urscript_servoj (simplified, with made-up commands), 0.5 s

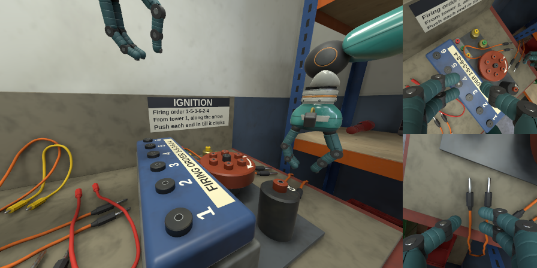R joints 100 72 -96 98 101 -71 -1, 490 -289 921, 0 1 -100, 72 69 0, 23, tips 0 -20 145, 12 20 146, -12 20 146. L joints 104 56 -52 95 -84 91 -41, 515 82 1179, 29 -29 -91, -32 -93 19, 27, tips 0 23 146, 12 -22 147, -12 -22 147. Torso joints 470. Base. Head -4 13. Camera 201 -7 1071, 97 -7 -23, -7 -100 0
right: servoj([1.7465, 1.2652, -1.6774, 1.7025, 1.7688, -1.2418, -0.0168])
right: rq_move(209)
right: set_thumb([0.000, -0.020, 0.145])
right: set_index([0.012, 0.020, 0.146])
right: set_middle([-0.012, 0.020, 0.146])
left: servoj([1.8157, 0.9760, -0.9066, 1.6581, -1.4653, 1.5958, -0.7232])
left: rq_move(200)
left: set_thumb([0.000, 0.023, 0.146])
left: set_index([0.012, -0.022, 0.147])
left: set_middle([-0.012, -0.022, 0.147])
set_torso([0.470])
set_base([0.000, 0.000, 0.0000])
set_head([-0.0749, 0.2344])

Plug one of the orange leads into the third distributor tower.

right: servoj([1.7315, 1.2534, -1.6833, 1.7426, 1.7058, -1.2228, 0.0598])
right: rq_move(208)
right: set_thumb([0.000, -0.021, 0.145])
right: set_middle([-0.012, 0.020, 0.147])
left: servoj([1.8121, 0.9750, -0.9081, 1.6573, -1.4658, 1.5940, -0.7246])
left: set_thumb([0.000, 0.023, 0.145])
set_base([0.000, 0.000, -0.0001])
